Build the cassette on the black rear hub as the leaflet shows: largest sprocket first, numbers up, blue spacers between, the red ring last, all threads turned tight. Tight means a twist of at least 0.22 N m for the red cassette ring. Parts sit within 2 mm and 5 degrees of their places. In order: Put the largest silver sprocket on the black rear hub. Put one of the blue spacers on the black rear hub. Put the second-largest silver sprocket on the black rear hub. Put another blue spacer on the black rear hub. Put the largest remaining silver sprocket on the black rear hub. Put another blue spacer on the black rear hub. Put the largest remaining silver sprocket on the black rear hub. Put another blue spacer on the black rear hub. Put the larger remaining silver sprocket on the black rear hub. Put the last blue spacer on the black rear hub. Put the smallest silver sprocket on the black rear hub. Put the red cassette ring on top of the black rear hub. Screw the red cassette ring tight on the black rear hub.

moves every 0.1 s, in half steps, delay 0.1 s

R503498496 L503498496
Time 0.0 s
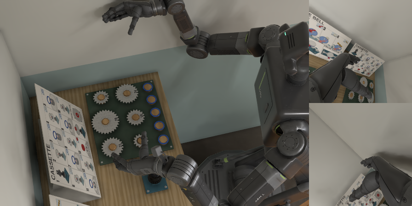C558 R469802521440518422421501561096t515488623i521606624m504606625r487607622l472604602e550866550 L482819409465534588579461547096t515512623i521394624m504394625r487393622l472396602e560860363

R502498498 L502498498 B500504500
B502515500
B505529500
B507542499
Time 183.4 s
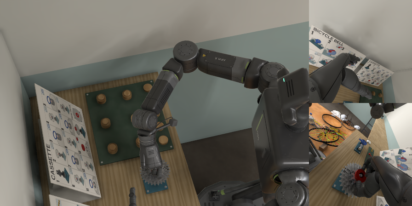C558 R503891421500600500524500403022t517522606i517573607m506543571r490540562l479540556e533834507 L474818362465534587579461547096t515512623i521394624m504394625r487393622l472396602e553860314

Rt502519493i503482493m500500497r500500497l500500498
Rt502520492i503481492m500500497r500500497l500500498
R503502496500506500500m500500497l500500498
R503502496500520500500m500500497r500501498l500501498
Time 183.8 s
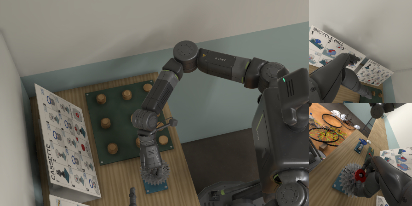C558 R503891421500600500523500403022t516522607i517573607m506544567r490540559l479540554e533834507 L474818362465534587579461547096t515512623i521394624m504394625r487393622l472396602e553860314

R503502496500536500500
R502502498500550500500t502521492m500501498r500501498l500501498
R502502498500560500500
R502502498500564500500
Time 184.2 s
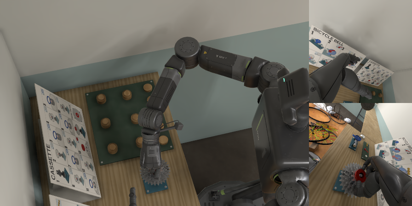C558 R503891421500600500494500400022t516522607i517573607m506544564r490541557l478541551e535831511 L474818362465534587579461547096t515512623i521394624m504394625r487393622l472396602e553860314

R503502496500564500500m500501499r500502499
R503502496500564500500
R503502496500566500500
R503502496500566500500
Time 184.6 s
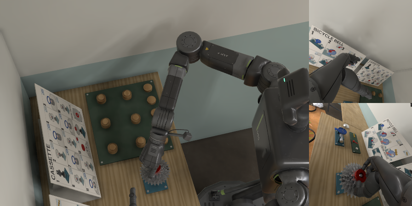C558 R503891421500600500454500411022t516522607i517573607m506545563r490543556l478541551e535828513 L474818362465534587579461547096t515512623i521394624m504394625r487393622l472396602e553860314

R503502496500564500500
R503502496500564500500e506514511
R501502496500566500500
R500502498498566500500
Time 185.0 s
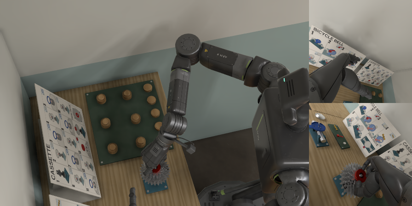C558 R503891421500600500422500437022t516522607i517573607m506545563r490543556l478541551e534830510 L474818362465534588579461547096t515512623i521394624m504394625r487393622l472396602e553860314

R500502498498566500500
R500502498500564500500e494512485
R500502498502564500500
R500502498502564500500
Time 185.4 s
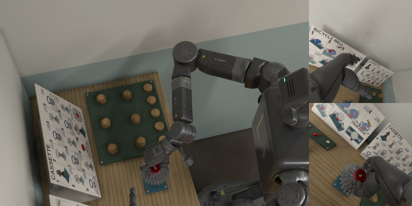C558 R503891421500600500403500475022t516522607i517573607m506545563r490543556l478541551e531833503 L474818362465534587579461547096t515512623i521394624m504394625r487393622l472396602e553860314

R500502498500556500500
R500502498500536500500
hold
hold
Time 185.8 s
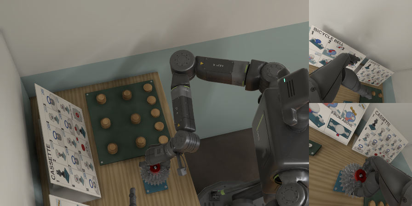C558 R503891421500600500400500500022t516522607i517573607m506545563r490543556l478541551e529835497 L474818362465534587579461547096t515512623i521394624m504394625r487393622l472396602e553860314

hold
Rt503518493i503483494
Rt501508498i501493498
Rt500499500i500500501
Ri499501500
Rt499498500i500502500
Rt499498500i500503499
Rt498498500
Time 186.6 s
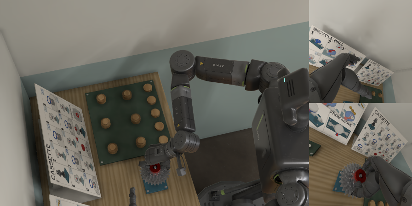C558 R503891421500600500400500501025t516520607i516575607m506545563r490543556l478541551e529835496 L474818362465534588579461547096t515512623i521394624m504394625r487393622l472396602e553860314

Rt499498500
Rm500499503r500499502l500499501
Rt501499500i500500501m500499506r500497503l501497503
Rr500498506l501498505
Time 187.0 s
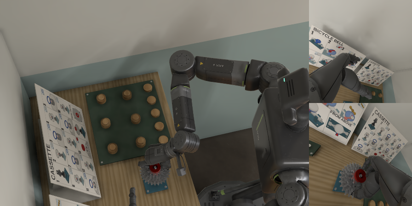C558 R503891421500600500400500501028t515517607i516577607m506544566r491541558l478540552e529835496 L474818362465534587579461547096t515512623i521394624m504394625r487393622l472396602e553860314

Rm500500506r500499504
Rm500499505r500500503
Rm500499504r500500502l500500502
R502502498500486500500
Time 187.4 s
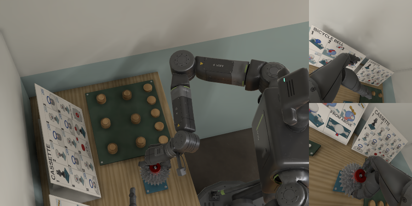C558 R503891421500600500400500500028t516517607i516577608m506543573r491540562l479539556e529835496 L474818362465534587579461547096t515512623i521394624m504394625r487393622l472396602e553860314

R502502498500448500500m500500501r500500502l500500502e524482570
R500502498500412500500r500500502
R502500498500392500500l500500502
R502500498500392502500r499500502e541472591
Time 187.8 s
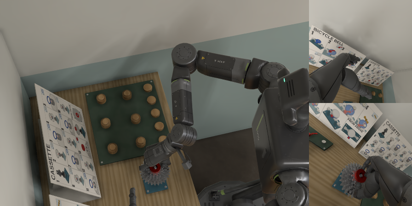C558 R503891421501600501410501456028t516517607i516577608m506543574r491540565l479539559e532832507 L474818362465534587579461547096t515512623i521394624m504394625r487393622l472396602e553860314

R502500498500400502500e532460568
R501500496498410500500r500500501
R499500496498418500500
R499500496498422500500
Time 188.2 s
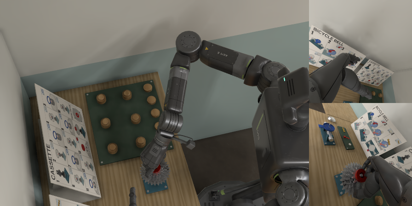C558 R503891421500600501451501413028t516517607i516577608m506543574r490540566l478539560e535825512 L474818362465534587579461547096t515512623i521394624m504394625r487393622l472396602e554860314

R500500498500422502500
R501500496500416500500e507558507
R502502498500410500500
R505502497498420498500
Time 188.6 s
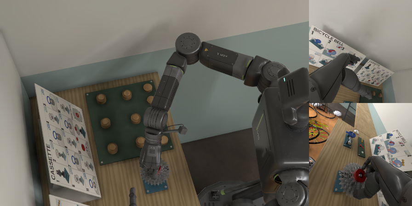C558 R503891421500600501502501400028t516517607i516577608m506543574r490540566l478539560e534832510 L474818362465534587579461547096t515512623i521394624m504394625r487393622l472396602e553860314

R505500497498450500500
hold
hold
R502500498
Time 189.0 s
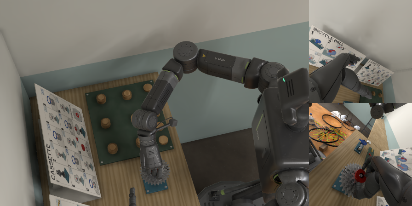C558 R503891421500600499524499403028t516517607i516577608m506543574r490540566l478539560e533835507 L474818362465534588579461547096t515512623i521394624m504394625r487393622l472396602e553860314

Rt501506500i500495500
hold
Ri500495500
Rt500500499i500497499
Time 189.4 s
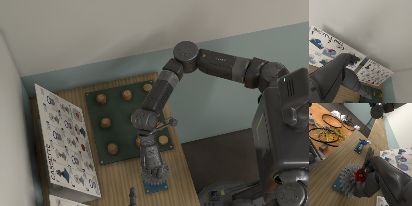C558 R503891421500600500524500403023t516520607i516573608m506543574r490540566l478539560e533835507 L474818362465534587579461547096t515512623i521394624m504394625r487393622l472396602e553860314

Rt501508497i502490496m500500498r500500498l501501498
Rt501516494i503483492m500500497r500500497
R500502498500508500500t501519493i503481491m500500497l501500497
R502500498500522500500i504479491m500500497r500500497l501500497
R500500498500538500500t502521493m500500497r500500497
R500502498502552500500m500500497r500500497l500500498
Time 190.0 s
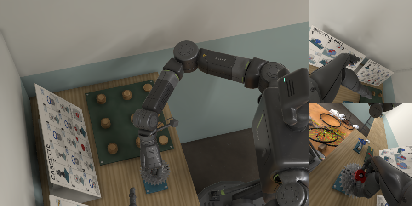C558 R503891421500600500515500401022t516521607i517573608m506543570r490540562l479539556e534834509 L474818362465534587579461547096t515512623i521394624m504394625r487393622l472396602e553860314

R502502498502562500500m500500497r500500497l500500498
R502502498500564500500
R502502498500564500500m500500497r500501497l500501498
R502502498500566500500
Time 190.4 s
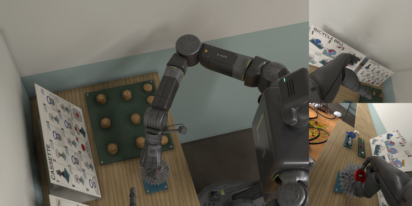C558 R503891421500600500482500402022t515521607i518573608m506544567r491540559l479540554e535831512 L474818362465534588579461547096t515512623i521394624m504394625r487393622l472396602e553860314

R502502498500566500500
R502502498500566500500m500501498r499501499l500501499e511498520
R502502498500566500500
R500502498500566500500
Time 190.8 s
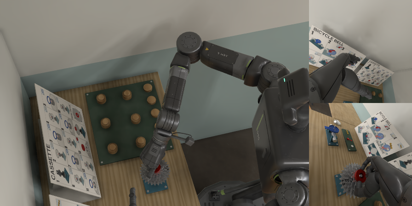C558 R503891421500600500440500420022t514522607i519573608m506544564r490541557l479541552e535829512 L474818362465534587579461547096t515512623i521394624m504394625r487393622l472396602e553860314

R500502498500566500500t505520492r500501499l500501499
R500502498500566500500
R500502498500566500500
R500502500500566500500e494512485
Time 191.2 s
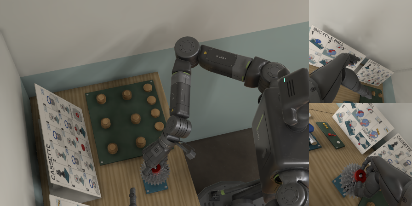C558 R503891421499600500413499451022t514522607i519573608m506545563r490542556l478542551e533833507 L474818362465534587579461547096t515512623i521394624m504394625r487393622l472396602e553860314

R500502500500566500500t506521492r500501500
R500502498500566500500
R502502498500556498500
R502502498500534500500t509521492
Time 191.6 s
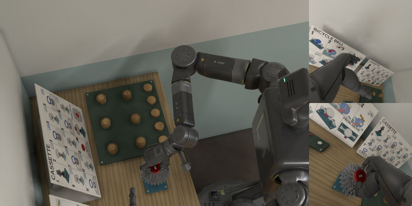C558 R503891421499600500401499486022t513522607i519572608m506545563r490543556l478542551e530835500 L474818362465534588579461547096t515512623i521394624m504394625r487393622l472396602e553860314

hold
R502502500500504500500
hold
hold
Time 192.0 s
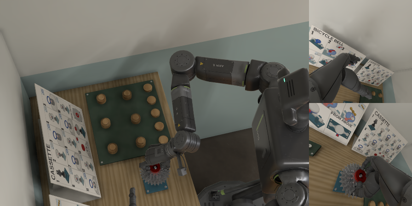C558 R503891421499600500400499500022t513522607i520572608m506545563r490543556l478542551e530836497 L474818362465534587579461547096t515512623i521394624m504394625r487393622l472396602e553860314

R502502498500510500500e505494519
R502502498500520500500
R500502498500526500500t510521492
R501502496500526498500
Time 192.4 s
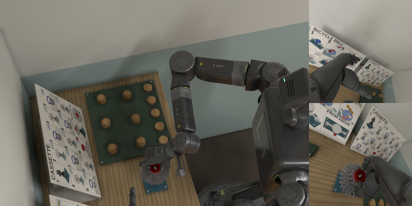C558 R503891421499600500400499509022t513522607i520572608m506545563r490543556l478542551e529836495 L474818363465534587579461547096t515512623i521394624m504394625r487393622l472396602e553860314

R503502496500518498500
hold
Rt511522492
hold
hold
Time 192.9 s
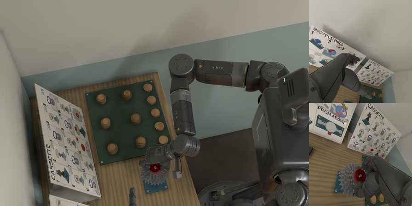C558 R503891421500600500401500515022t514521607i520572608m506545563r490543556l478542551e529836493 L474818362465534587579461547096t515512623i521394624m504394625r487393622l472396602e553860314

Rt506512496i499488495
Rt500501500i500499500
Rt499499500i500501500
Rt499498500i501502500
Rt499497500i500502500
Rt499497500i500502500
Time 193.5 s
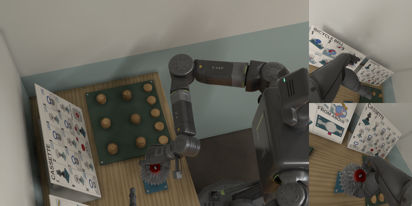C558 R503891421500600500401500516024t513520607i519574608m506545563r490543556l478542551e528836493 L474818362465534587579461547096t515512623i521394624m504394625r487393622l472396602e553860314

Rt500498500i500502500
hold
Rt502499500i499501500m500499504r500499502l500499501
Ri498500500m500499507r500499504l501498505
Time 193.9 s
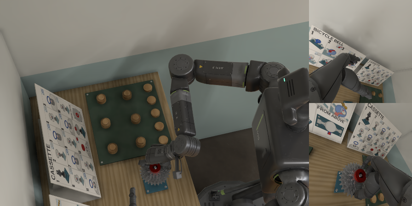C558 R503891421500600500401500516028t513517607i519577608m506544563r490543556l478542551e528836492 L474818362465534587579461547096t515512623i521394624m504394625r487393622l472396602e553860314

Rt502500500i497500500m500499507l500498503
Rm500500506r500498506l501498505
Rm500500504r500499505l500499504
Rt501500500m500500503r500499505
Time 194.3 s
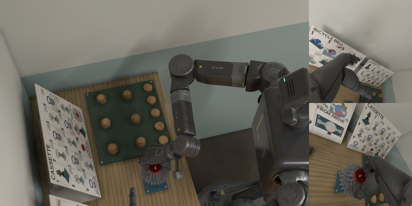C558 R503891421500600500401500516028t515517607i516577608m506543572r490540563l479539557e528836492 L474818362465534587579461547096t515512623i521394624m504394625r487393622l472396602e553860314

R501494496r500500502l500500502
R501484496r500500502l501500502
R501474496
R500468500
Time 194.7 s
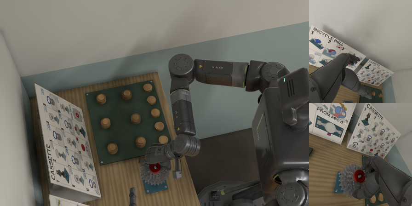C558 R503888421500600500401500516028t516517607i516577608m506543574r490540566l479539560e528835492 L474818362465534587579461547096t515512623i521394624m504394625r487393622l472396602e553860314

R494456511500498502500
R486444526499496506500
R480446539500488514500
R479456545499480522500e533472598
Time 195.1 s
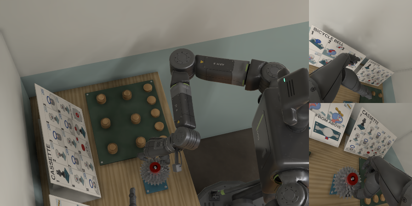C558 R501879426496600499401496514028t516517607i516577608m506543574r490540566l479539560e529830498 L474818362465534588579461547096t515512623i521394624m504394625r487393622l472396602e553860314

R481468544498474528500e542480608
R484474540497474530500e548490609
R484478536497474530500e553496603
R485482534497474530500
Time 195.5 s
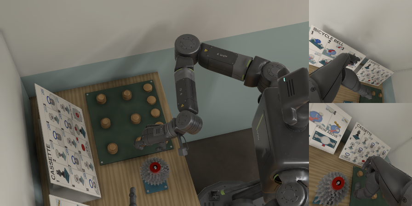C558 R496873434478597495402478497028t516517607i516577608m506543574r490541566l479539560e535827512 L474818362465534588579461547096t515512623i521394624m504394625r487393622l472396602e553860314

R487482534495472530500
R486484536495472530500
R486482538495474530500
R484482538497474530500
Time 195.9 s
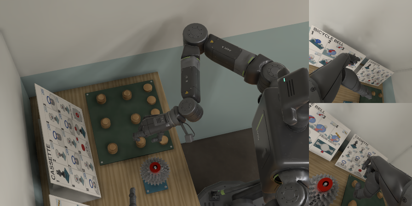C558 R492869441461591487411459481028t516517607i516577608m506543574r490541566l479539560e544829526 L474818362465534588579461547096t515512623i521394624m504394625r487393622l472396602e553860314

R482480538498474528500
R482480540498476526500
R483482534497482520500
R486486528498488514500
